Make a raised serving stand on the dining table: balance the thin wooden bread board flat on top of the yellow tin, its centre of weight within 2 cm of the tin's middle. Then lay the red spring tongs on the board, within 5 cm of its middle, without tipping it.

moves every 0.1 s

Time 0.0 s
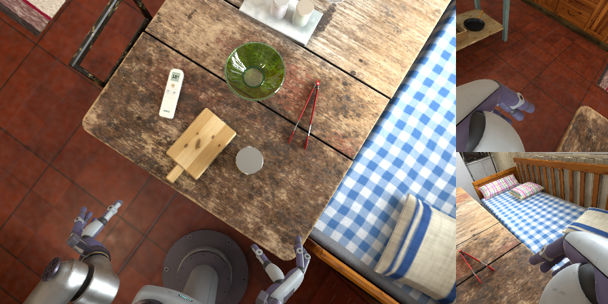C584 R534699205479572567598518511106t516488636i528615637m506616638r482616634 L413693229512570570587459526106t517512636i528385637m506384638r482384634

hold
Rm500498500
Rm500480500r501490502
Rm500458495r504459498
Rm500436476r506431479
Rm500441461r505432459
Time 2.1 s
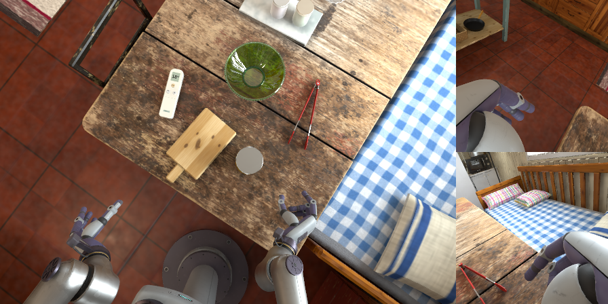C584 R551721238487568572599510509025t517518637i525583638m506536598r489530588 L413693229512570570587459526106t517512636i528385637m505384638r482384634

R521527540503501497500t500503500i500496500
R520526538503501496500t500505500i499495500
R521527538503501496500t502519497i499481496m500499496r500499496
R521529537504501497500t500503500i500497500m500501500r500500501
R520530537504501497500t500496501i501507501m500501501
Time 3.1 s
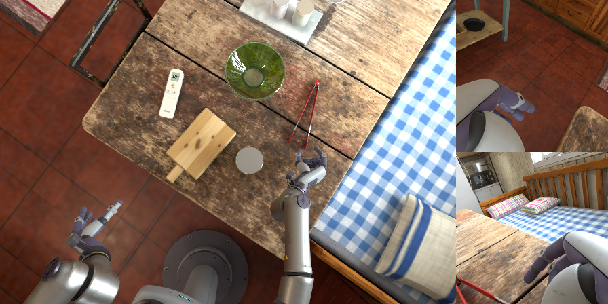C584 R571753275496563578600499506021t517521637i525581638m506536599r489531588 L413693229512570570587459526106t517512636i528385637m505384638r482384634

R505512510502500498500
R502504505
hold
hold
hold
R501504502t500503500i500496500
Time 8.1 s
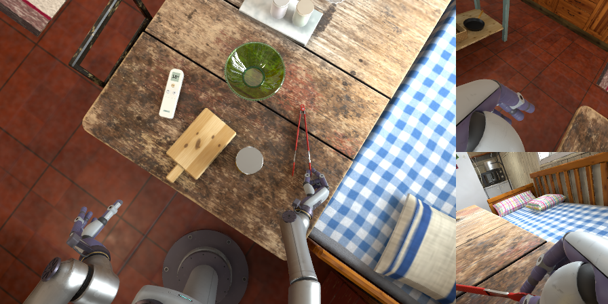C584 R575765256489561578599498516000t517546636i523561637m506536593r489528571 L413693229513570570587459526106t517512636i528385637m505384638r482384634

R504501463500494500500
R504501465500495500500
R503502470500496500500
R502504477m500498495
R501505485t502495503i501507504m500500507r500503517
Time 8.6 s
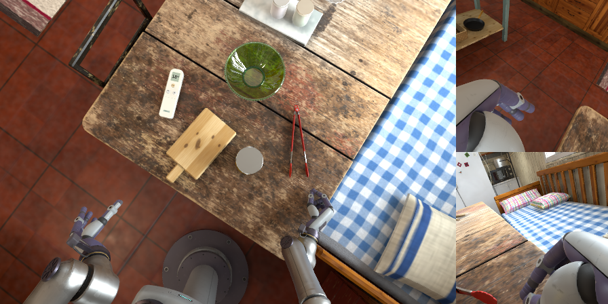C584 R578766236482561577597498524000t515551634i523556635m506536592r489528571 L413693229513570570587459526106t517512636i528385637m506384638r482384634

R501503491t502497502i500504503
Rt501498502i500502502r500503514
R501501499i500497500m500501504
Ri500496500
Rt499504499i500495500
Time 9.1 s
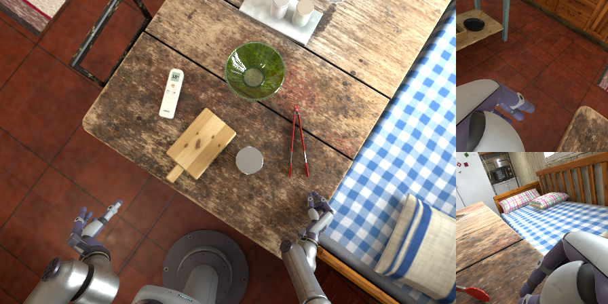C584 R578767234482561577597498524000t518545638i523558638m505536596r489531588 L413693229512570570587459526106t517512636i528385637m506384638r482384634

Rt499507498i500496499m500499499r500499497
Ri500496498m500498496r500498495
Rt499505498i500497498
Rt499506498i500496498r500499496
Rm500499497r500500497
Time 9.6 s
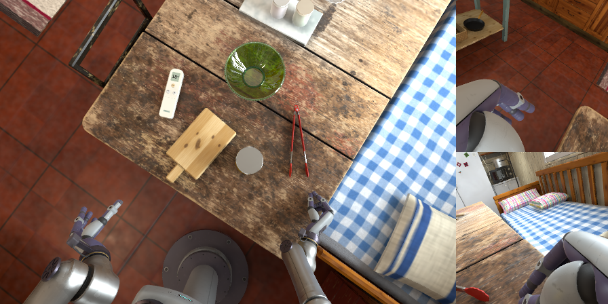C584 R578767234482561577597498524000t518546637i523558638m506535594r489529583 L413693229512570570587459526106t517512636i528385637m505384638r482384634

R500497502499500499500t499499500i500503501r500500498
R498492505497501499500t498473503i502527504m500500501r500501502
R495485510494502498500t499450501i504547502m500501503r500501506
R493479515491503496500t500454500i505550498m500501505r500501507
R490478522488503495500t500465495
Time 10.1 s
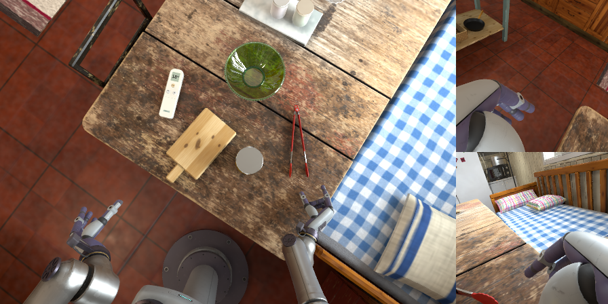C584 R576761238487568572598496522048t517504640i527601641m505536596r489530586 L413693229512570570587459526106t517512636i528385637m506384638r482384634

R486483528487503495500
R483488534486503495500
R482492536486503495500
R481494538486503495500
R482495538486504495500
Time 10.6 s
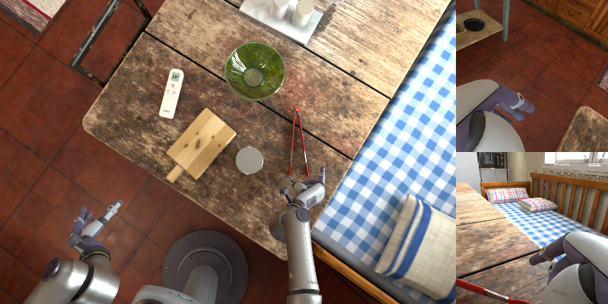C584 R568755256500585553598490517071t516488635i528614638m506536598r489530588 L413693229512570570587459526106t517512636i528385637m506384638r482384634

R485496530489503496500
R489497521493501498500
R496498510497500499500
R498499504499500499500
hold
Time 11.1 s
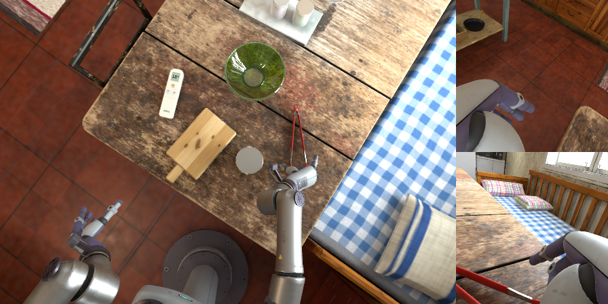C584 R563754265505591542598487515071t516488635i528614638m506536598r489530588 L413693229512570570587459526106t517512636i528385637m505384638r482384634

hold
hold
Rm500501502
Rm500509514r500503507
Rm500527529r499518529
Ri500501500m500557536r497549544
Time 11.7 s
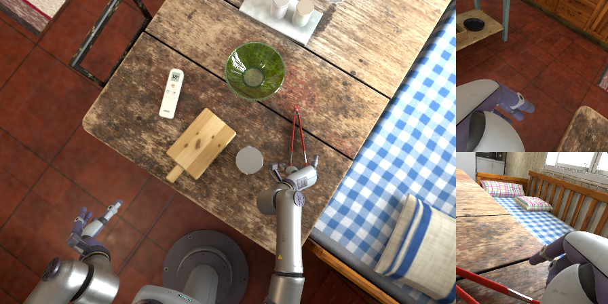C584 R563754265505590542598487515076t516488635i528614638m506546613r489534599 L413693229512570570587459526106t517512636i528385637m506384638r482384634

Rm500561525r495568537
Rr495559518
Rm500526501r497534503
Rm500514499r498519498
Rr499512498
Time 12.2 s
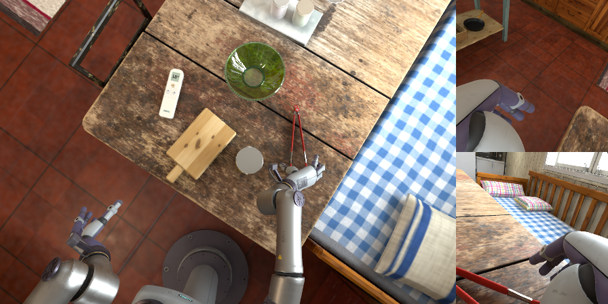C584 R563754265505590542598487515106t516488635i528615637m505609638r483606636 L413693229512570570587459526106t517512636i528385637m505384638r482384634

Rm500504500
hold
hold
R500504502t500504501i500499500m500499500r500499500
R501509504t500512502i499494501m500493500r501493500
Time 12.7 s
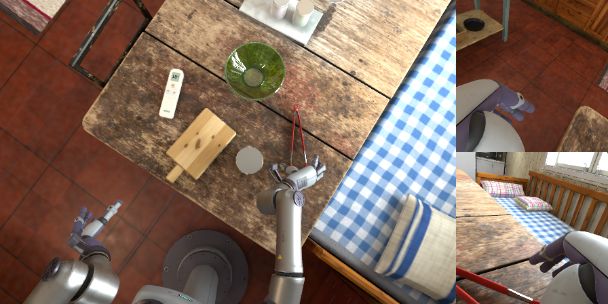C584 R563755265505590542598487515106t516488636i528615637m506616638r482616634 L413693229512570570587459526106t517512636i528385637m505384638r482384634

R502515506t500516502i499488501m500488500r501488500
R502518507t500512500i499487500m500488500r501489500
R501519506t500503500i499490500m500490500r501490500
R501516504t500502500i500497500m500495500r500495500
R501511502t500503500m500499500r500496500
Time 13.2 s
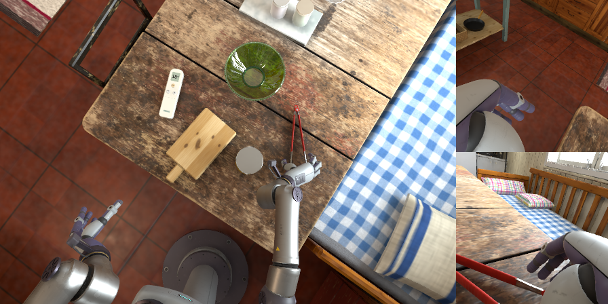C584 R563763268505591542598487515082t517502637i527599638m505600638r484601634 L413693229512570570587459526106t517512636i528385637m505384638r482384634

R500508501t500511500i500497500m500499500
Rt500501500i500499500
Rt500508500i500494500m500495500
R500500500t500495500i500501500m500499500
Ri500501500
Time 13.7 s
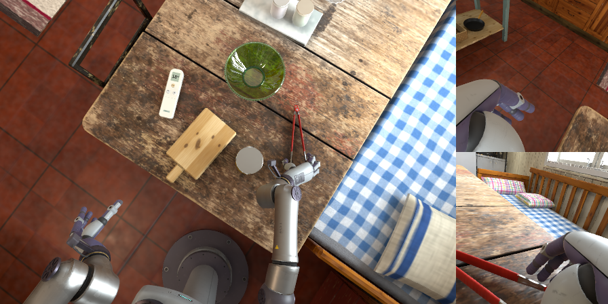C584 R564766268505590542598487515070t517510637i527596638m506597638r484599634 L413693229512570570587459526106t517512636i528385637m506384638r482384634

Rt500500499i500499500m500497500r500498500
Rt500503500i500497500m500495500r500495500
hold
Rt500505500i500497500m500495500r500495500
Rt500504500i500496500m500495500r500495500
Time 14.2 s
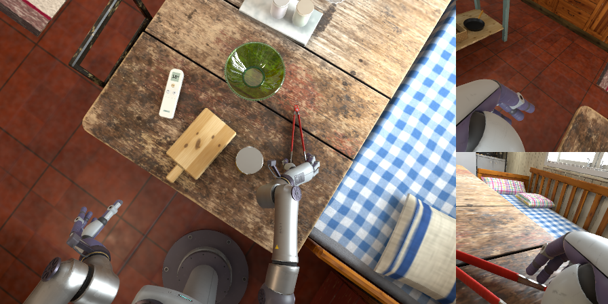C584 R564766268505590542598487515066t517511637i526594638m506593638r484594634 L413693229512570570587459526106t517512636i528385637m505384638r482384634

Rm500500499r500495500
Rt500504500i500496500m500501500r500495500
Ri500496500m500502500r500495500
Rt500504500i500496500r500499500
Rt500504500i500495500r500501500
Rt500499500i500499500r500499500
Rt500512498i499493499m500496499
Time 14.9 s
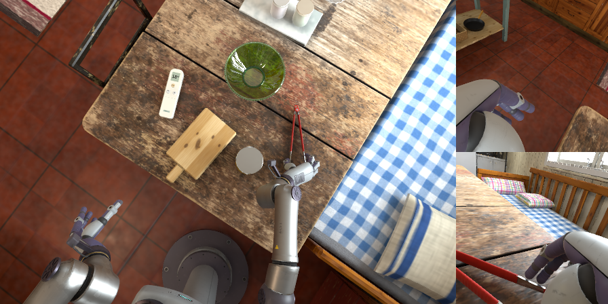C584 R563766268505590542598487515059t517516637i526588638m506593638r485589634 L413693229512570570587459526106t517512636i528385637m506384638r482384634

Rt502526495i499485498m500491499r500496499
Rt503535491i498480496m500489498r500494499
Rt502526493
R500501500t501519494i499481496m500487498r500495500
Ri499485497r500496500
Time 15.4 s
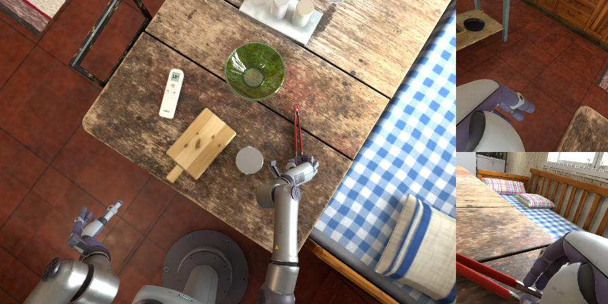C584 R563765268506590543598487515013t519547630i524572636m505580636r485582633 L413693229512570570587459526106t517512636i528385637m505384638r482384634

Rt500507498i499489497r500496500
Rt500506498r500496500
R500501497t500506497i500494498m500499500r500496500
R501500494500499500500t501507497i499493498m500499500r500496500
R503497488500498500500r500496499
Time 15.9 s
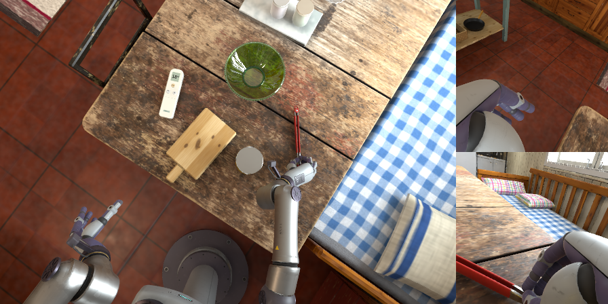C584 R564765267505590543598487516001t519551629i524565635m505573635r486576633 L413693229512570570587459526106t517512636i528385637m505384638r482384634

R504496481499498500500t500499500i500498499m500501500r500497500
R504496475500497500500t499492503i500503501m500504501r500499500
R505499471500497500500t499497503i500499501m500496501
R505499469499497501500t499504500i500496500m500494500r500499500
R504500470499497501500t500512496i499493499m500493499r500498500
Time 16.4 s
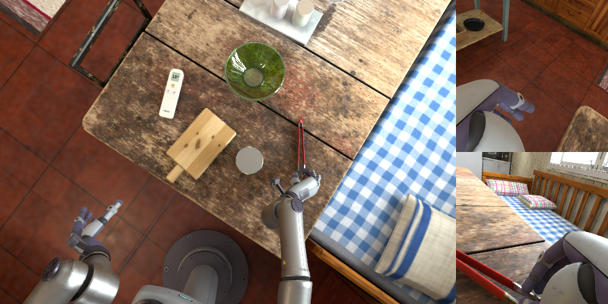C584 R566763254503590543597487521008t519545633i524563635m505575637r486574633 L413693229513570570587459526106t517512636i528385637m506384638r482384634

R505501469499497500500t501515494i499493498m500493498r500497500
R505502472499497500500t501515493i500494497m500493497r500497499
R504504477500497500500t502515492i499492496m500492497r500496499
R503506481500498500500
R502506488499499500500t502515492i499489496m500493498
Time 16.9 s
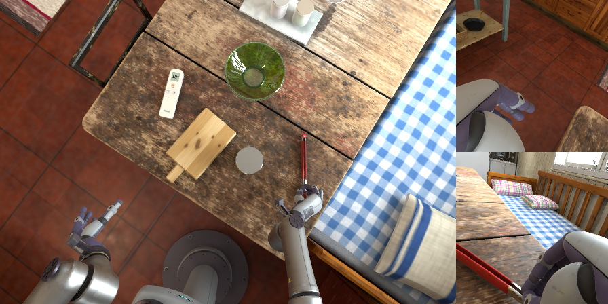C584 R569764240500590544596487526000t519552631i523561635m506569635r487569632 L413693229513570570587459526106t517512636i528385637m506384638r482384634

R501505494t502515493m500494499r500498500
Ri499488496
Rt502516493i499488496m500492498
Ri499487495r500499500
Rt502517492m500491498r500499500
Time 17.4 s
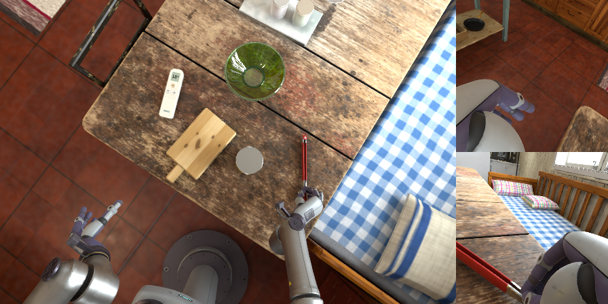C584 R569764239500590543595487527000t518552632i523560635m506569636r487567632 L413693229512570570587459526106t517512636i528385637m505384638r482384634

Rt501513494i499490496m500493498
R500503498t501505498i500497499m500498499
R500502498t500500499i500500499m500500499r500501500
Rt500499500i500501500m500501500r500502500
R501502500t499499500i500501500m500501500r500503500
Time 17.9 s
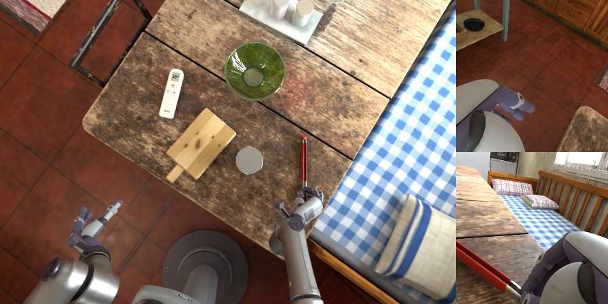C584 R569764238500590543595487527000t519550632i523562635m506571637r487567632 L413693229512570570587459526106t517512636i528385637m506384638r482384634

Rt499499499i500502500m500501499r500503500
Rt498493501i501506501m500505500r499506500
Rt497477504i501514502m500512500r499512501
Rt496465504i502521502m500518500r499517501
Rt495457502i502526502m500518501r498519501
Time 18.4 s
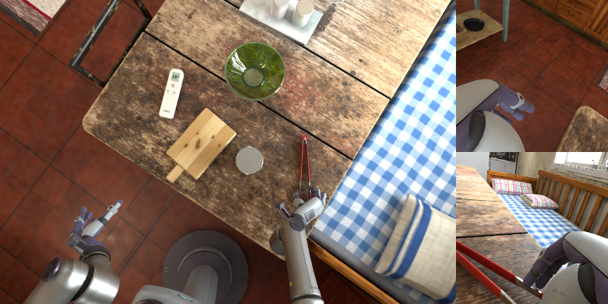C584 R569765238500590543595487527044t517522636i525577637m506588637r485584633 L413693229512570570587459526106t517512636i528385637m505384638r482384634

Rt497459497i502526500m500519500r498517501
Rt498466494i503528499m500521499r498517500
Rt500494500i501511500m500510500r499510500
Rt501511503i500501501m500500501r500503500
Rm500493501
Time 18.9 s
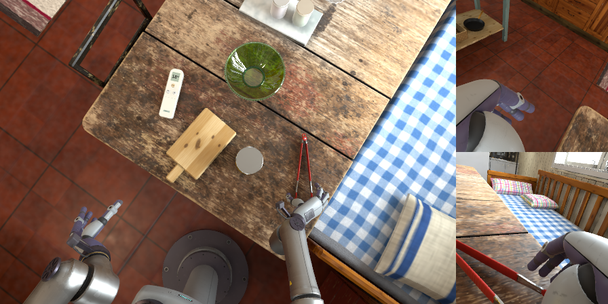C584 R569765238500590543595487527089t516498636i527602638m506605638r484602634 L413693229512570570587459526106t517512636i528385637m506384638r482384634

Ri500497500m500494500
hold
hold
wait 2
R500498500t500495500i500505500m500505500r500505500 L501501503500502500500
R500495499t500490500i501511500m500510500r499510500 L503502506501505500500
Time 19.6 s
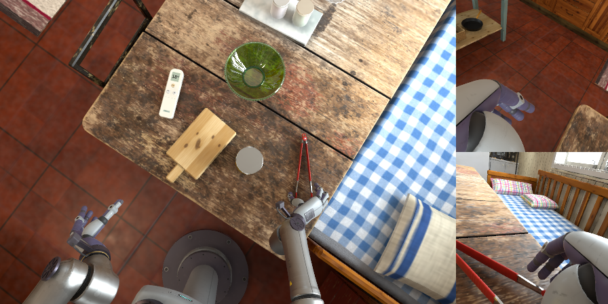C584 R569764238500590543595487527087t516500637i527602638m506603638r484603634 L414694230514570570588459524106t517512636i528385637m505384638r482384634

R499491499t501487499m500515500r499514500 L505505511501509501500
R498488498500499500500t501490499i501506500m500511500r499511500 L507507515501512502500
R496486498500499499500i500503500 L509508519502515502500
R493482499500498498500t500498500i500504500 L511509522503518502500
R489481500499497498500 L512510523502518503500
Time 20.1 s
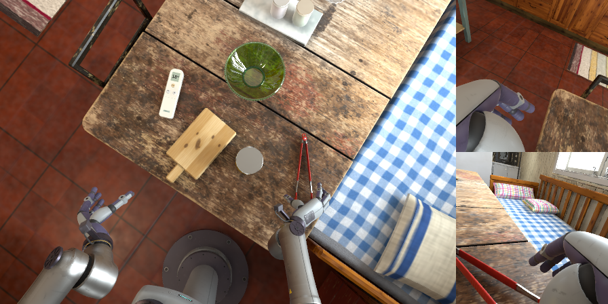C584 R566756238501590543594485529106t517487636i528614638m505616638r482616634 L419698240530568566592462498106t517512636i528385637m506384638r482384634

R487482500499496497500 L512511523502518504500
R484483501499494495500i500501500 L512511523503518503500
R481485502499493494500 L512511523503518503500
R479487504499493494500 L512512524503518504500
R476489505499492494500 L512513525504518504500
